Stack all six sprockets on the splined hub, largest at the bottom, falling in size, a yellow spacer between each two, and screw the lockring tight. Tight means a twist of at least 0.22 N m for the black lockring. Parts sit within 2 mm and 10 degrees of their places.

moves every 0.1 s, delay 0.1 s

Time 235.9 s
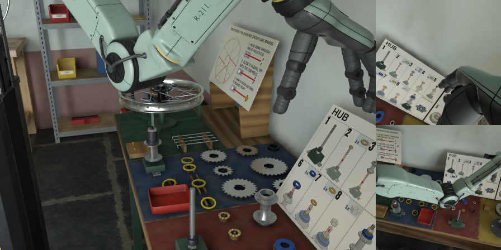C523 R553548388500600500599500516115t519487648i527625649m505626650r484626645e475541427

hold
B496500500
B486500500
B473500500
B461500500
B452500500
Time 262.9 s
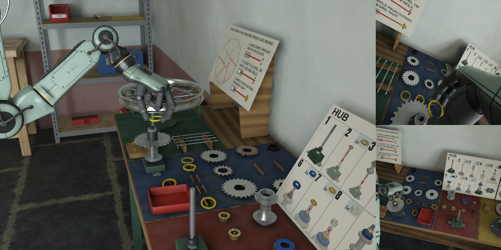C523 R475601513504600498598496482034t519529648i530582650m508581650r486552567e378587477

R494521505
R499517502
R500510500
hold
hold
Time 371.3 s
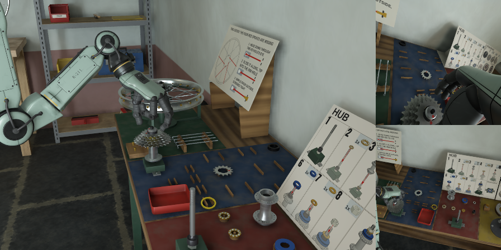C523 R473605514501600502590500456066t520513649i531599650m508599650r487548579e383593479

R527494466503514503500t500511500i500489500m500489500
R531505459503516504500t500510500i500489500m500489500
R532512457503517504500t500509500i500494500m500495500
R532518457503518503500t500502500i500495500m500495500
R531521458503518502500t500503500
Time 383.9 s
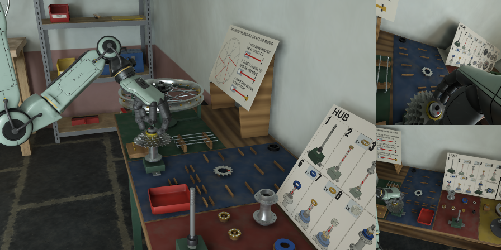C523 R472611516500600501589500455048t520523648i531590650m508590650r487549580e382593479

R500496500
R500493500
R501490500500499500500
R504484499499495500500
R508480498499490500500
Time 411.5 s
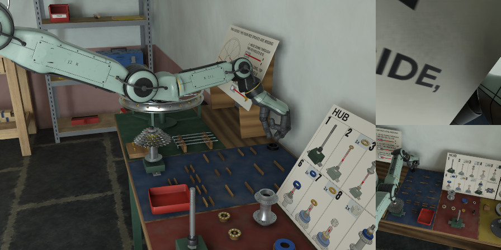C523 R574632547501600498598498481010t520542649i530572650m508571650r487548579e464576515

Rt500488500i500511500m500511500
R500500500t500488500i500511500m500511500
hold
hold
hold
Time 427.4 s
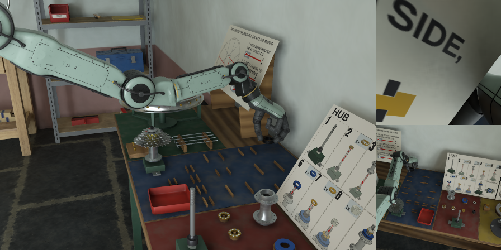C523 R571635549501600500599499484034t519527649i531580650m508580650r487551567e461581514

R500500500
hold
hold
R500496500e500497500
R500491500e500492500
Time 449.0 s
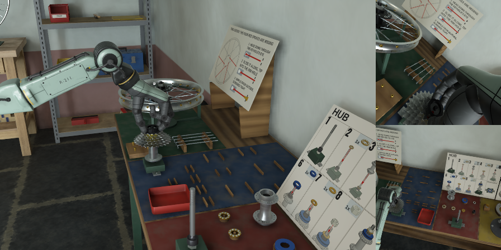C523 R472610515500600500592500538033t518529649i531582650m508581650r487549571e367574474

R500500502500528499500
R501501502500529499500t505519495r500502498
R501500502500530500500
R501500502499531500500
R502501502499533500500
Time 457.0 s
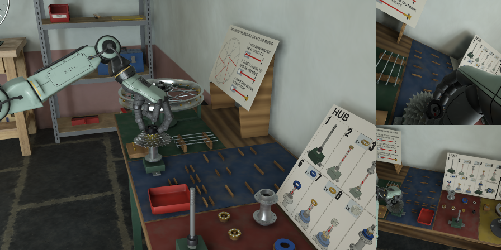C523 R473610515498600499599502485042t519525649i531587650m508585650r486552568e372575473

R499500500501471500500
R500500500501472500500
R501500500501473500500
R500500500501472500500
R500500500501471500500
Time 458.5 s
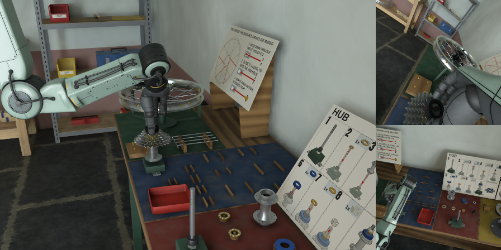C523 R472610515500600501489499599041t519526649i531586650m509586650r486549578e398574479

hold
hold
hold
R500500500500501500500t500502500m500499500r500500501
R500500500500502500500t500506500i500496500m500495500
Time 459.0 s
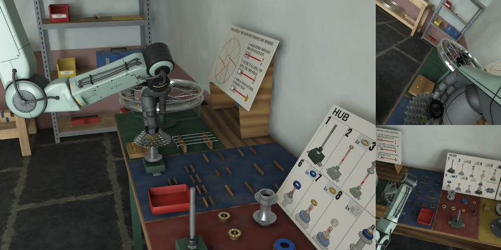C523 R472610515499600500485500599041t519526649i531586650m509586650r486549579e399574479

R500500500500504500500
R500500500500509500500t500505500m499500500
R500501500500521500500t500500499i500496501
R499501500500532500500t501505499i499499500m500497499
R499500500500538500500t502512498i499496499m500494499r500500497
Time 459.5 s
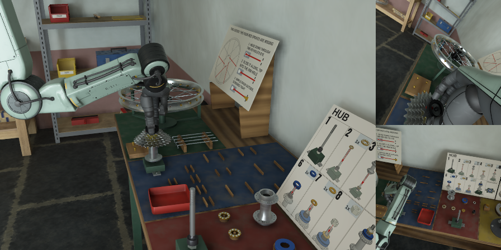C523 R472610515499600500503500600036t519528649i531582650m508585650r486549580e394574479

R500501500499539500500t502519496i498493498m500491498r500500496
R500501500499538499500t502519495i499492497m500491497
R500501500500536499500t502519495i499491498m500490497r500500497
R500500500500534499500r500500497
R500500500500531499500r500500497
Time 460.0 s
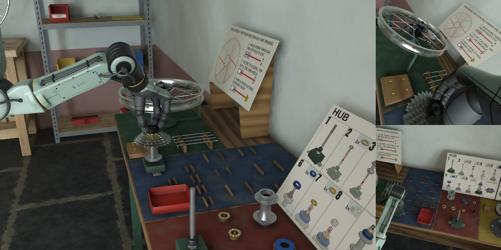C523 R472610515498600500567501574033t519531649i531582649m508583650r486549575e374575477

R500500500500529499500r500501497
R500500499499528499500r500501497
R500500499499528500500
R500500499500528500500r500501497
R500500499500528500500
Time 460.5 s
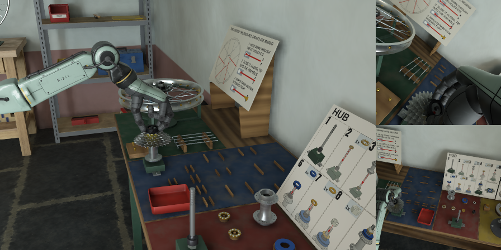C523 R472610515499600500596500527033t520531649i532582650m508583650r486550571e367574472

R500500499500528500500
R500500499500529500500r500501498
R500500499499531500500
R500501499499534501500
R500500499500537501500
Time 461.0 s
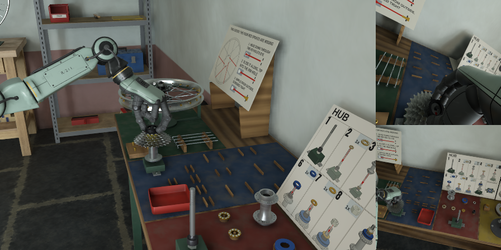C523 R472610515501600501596500472033t520531649i532582650m508583650r486551567e372575472

R500500499500538501500
R500501499499539501500
R500500498499534501500
R500500498500519501500
R499500498500506501500
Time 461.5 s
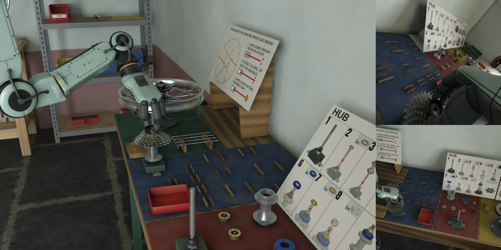C523 R472610516501600500556499417033t520530649i532582650m508582650r486551567e387575484

R499500498
hold
hold
R499500498500498501500t500512498i499494499m500495499
R499500498500497501500t500503500i500499500m500499500
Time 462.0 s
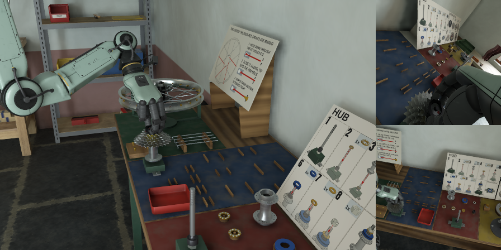C523 R472610516501600500551500414033t521530649i532582650m508582650r486551567e389575485

R499500498500495501500t500499500i500501500m500501500
R499501499500490500500
R500501499500478500500t499500500i500501500m500501500
R500500500501466501500t499500500i500501500m500502500
R500501500501461501500t499498500i500503500m500504500
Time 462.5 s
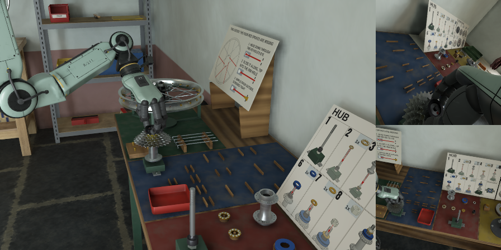C523 R472610515500600500566499425037t521527649i532583650m508583650r486551567e385575481

R500501500501461500500t499498499i500503500
R499501500501464499500i500503500m500501500
R500500500501466499500
R500500501501468499500i500501500
R500500501501470499500t500501500i500499500
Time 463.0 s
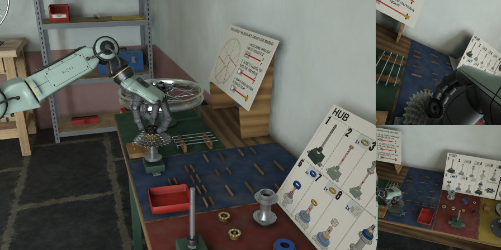C523 R472610515499600500599501484043t520525648i532587650m508586650r486551567e371575472

R500500500501472499500
R500500500501472500500
R500500500501472500500
R501500500501472500500
R501500500500472500500
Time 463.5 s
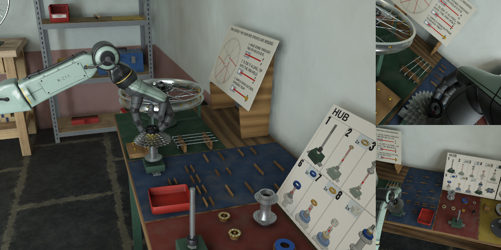C523 R472610515499600500592501538041t520526648i532586650m508586650r486551567e367574473

R500500500500471500500
R500500500500470500500
R501500500500467500500
R501501500500464501500
R501500500500462501500
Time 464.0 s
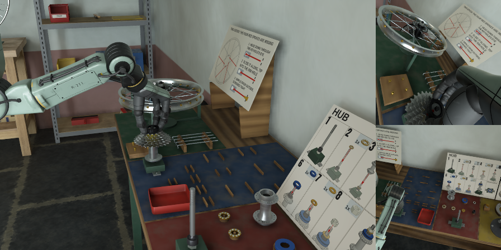C523 R472610515500600500557500582041t520526648i532586650m508586650r486551567e376575477

R501500500500462501500
R501500500500462501500
R501500500500466501500r500499501
R501500500500481501500
R500500500499494501500r500499503
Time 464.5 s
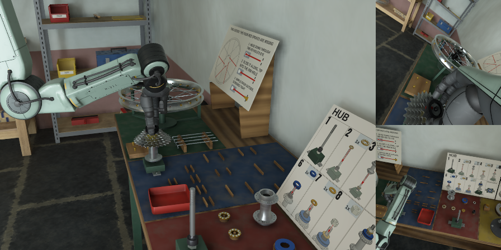C523 R472610515500600501490500600041t520526648i532586650m508586650r486551567e397574479

hold
hold
Rr500500501
Rt499500500i499498500r500499507
R501500500500501500500t499503500i499495500m500496500r500498510
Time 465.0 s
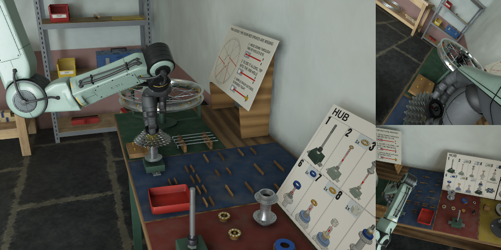C523 R472610515500600500485500599041t520526648i532586650m508586650r486550570e399574479

R500500500500502500500t499504500i499494500m500495500
R500500500500504500500t500504500i500499500m500495500
R500500500500506500500t500501500i500497499m500499500
R500501499500516500500t501507499i499495499m500497499r500500498
R500501499500530500500t502514497i499491498m500494498r500500496
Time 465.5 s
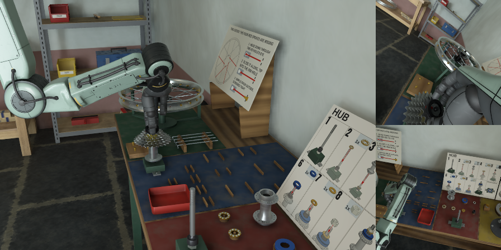C523 R472610515500600500490500600037t519527649i531584650m508582650r486548580e398574479

R499500500500537500500t502518496i498491498m499492497
R499500500500539499500t502516496r500500496
R500501500500538499500t502517496i498490498m500491497r500500497
R500500500500537499500i499490498r500500497
R500500500499535499500t503517496m500492498r500501497
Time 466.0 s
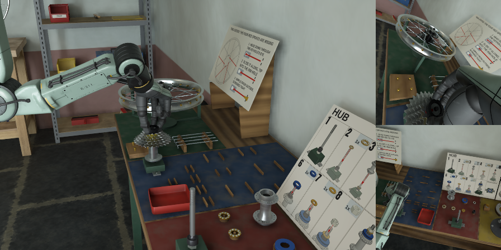C523 R472610515499600501553500585033t519530648i531582650m508581649r486548575e379575478

R500500500499532499500r500501497
R500500500500529499500
R500500500500528500500t503518496r500501497
R500500500500528500500
R500500500500528500500
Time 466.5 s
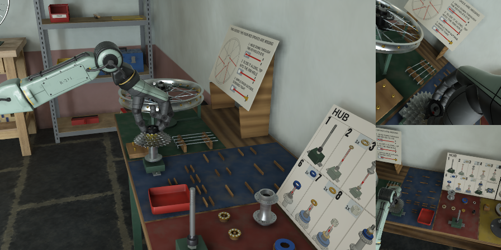C523 R472610515499600501592500540033t519529648i531581650m508581650r486549570e368574474

R500500500499528500500r500501498
R500501500499529500500
R501501500500530500500
R501500500500531500500
R500501500500533501500
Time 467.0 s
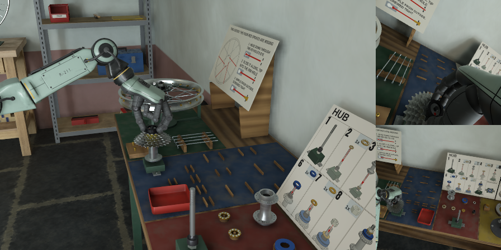C523 R472610515500600501599500487033t519529648i531581650m508581650r486551567e370575472

R501501500500536501500
R501500500499538501500
R501501500499539501500
R501500500500537501500
R501500500500523501500
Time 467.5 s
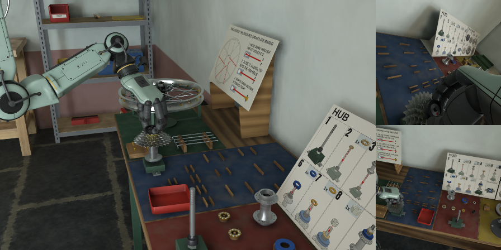C523 R472610515501600501568500427033t519529649i531581650m508580650r486551567e384575481

hold
hold
R501500500500499501500t504514497i499494498m500495498r500501500
R501500500500498501500t501505499i500498499m500498499r500501500
R501500500500495501500t499500500i500501500m500501500r500499500
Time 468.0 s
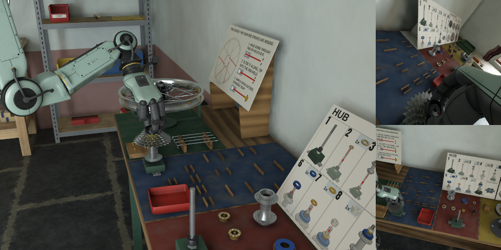C523 R472610515501600500552500415033t519529649i531581650m508581650r486551567e389575485

R501500500500489500500t499499500r500499500
R500501500501476500500i500501500m500501500
R499501499501464500500t500499500i500501500m500501500
R499500499500460500500t500498500i500504500m500503500
R499501500500461500500t500498499i500504500m500504500
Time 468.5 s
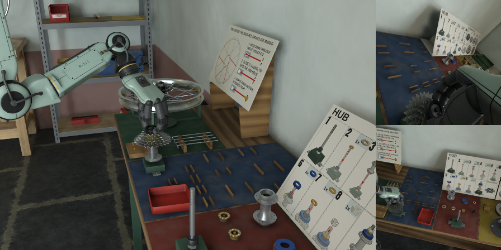C523 R473610515500600500578501438038t518526649i531582650m508582650r486551567e382575478

R500501500501464499500i500504500m500503500
R500500500501468499500t499500500i500501500m500501500
R500500500501470499500t500501500
R500500500501471500500i500499500
R499500500500472500500m500501500r500499503
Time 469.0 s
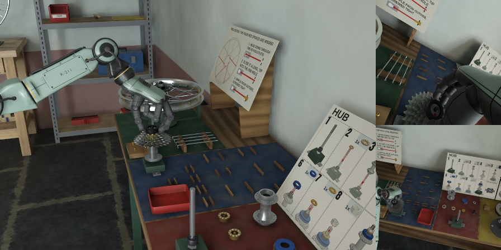C523 R473610515500600500600500499043t518524648i531586650m508586650r486551567e369574472

R500500500500472499500
R500501500501472499500i500501500
R500500500501472500500
R500500500500472500500
R501501500500471500500r500500501
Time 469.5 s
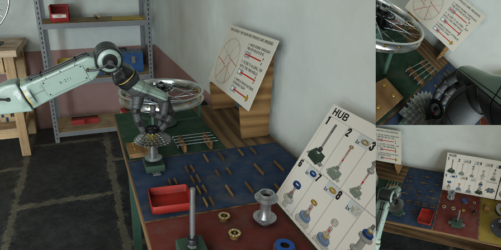C523 R472610515500600500586500551042t518525648i531587650m508586649r486550570e368574475

R501501500500469501500t501500500r500499505
R500500499500467501500t502501500i499499500r500499509
R500500499500463501500t502505500i499497500m501498500r500499507
R500500500500459501500t501509499i499496499m500496499r500501500
R501500500500457501500t500500501i500501500m500501500r500500502
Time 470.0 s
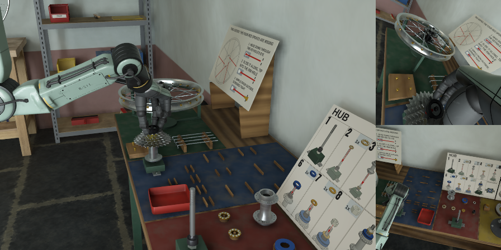C523 R472610515501600500541500591041t519526648i531586650m508586649r486548578e382575478

R501500500500459501500
R501500500500475501500t499497501
R500500501499491501500t499499500
hold
hold
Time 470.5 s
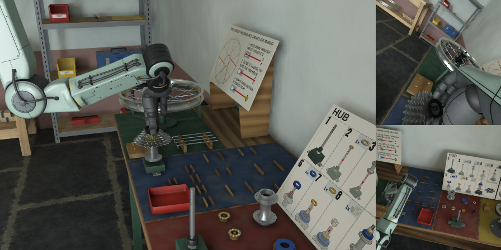C523 R473610515500600500486500599042t520526649i530587650m508586649r486548580e398574479

hold
hold
R501500500500502500500t500505499i500497500m500497500
R500500500500503500500t500506499i500495500m500496500
R499500499500504500500t500505500
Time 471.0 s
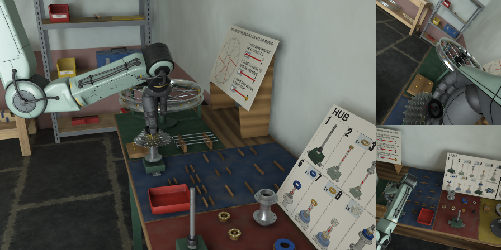C523 R473610515500600500487500599041t519527649i531586650m508586649r486548580e399574479

R499500499500508500500t501500500i501500500m500496500
R500500500500520500500t501499500i500500499m500496500
R500501500500532500500t501503499i499497499m501500500
R499500500500538500500t501512498i499494499m500498499r500500497
R498500500499539500500t502519496i499491499m500495498r500500496
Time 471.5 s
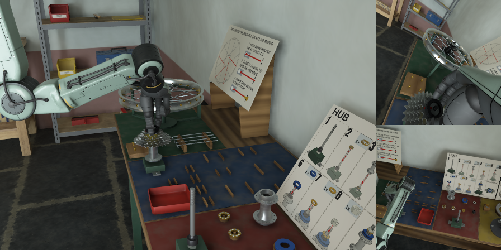C523 R473610515500600500518500598037t519527649i531584650m508582650r486548580e390575479

R499500501499537499500t502520496m499493498
R500500501500535499500t503518496i499491498r500500496
R500500501500532499500t504518496m500493498
R500500501500530499500r500500497
R501500501500529499500r500501497
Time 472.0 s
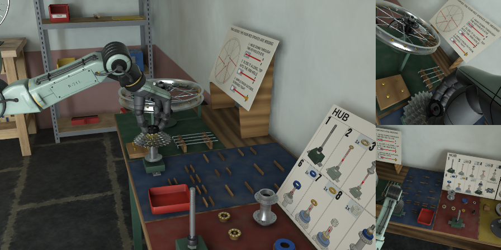C523 R472610515499600500576501566033t517530648i531582650m508581649r486548574e372575476

R501500501499528499500
R500500501499528500500r500501497
R501500501500528500500
R501500501500528499500r500501497
R501500501499529499500
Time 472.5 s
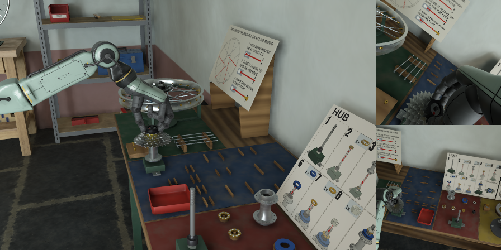C523 R472610515499600500598501517033t518529649i531582650m508581649r486550570e368574472

R501500501499530500500
R501500501500532501500r500501499
R501500501500534501500
R501500501499537500500
R502500501499538500500
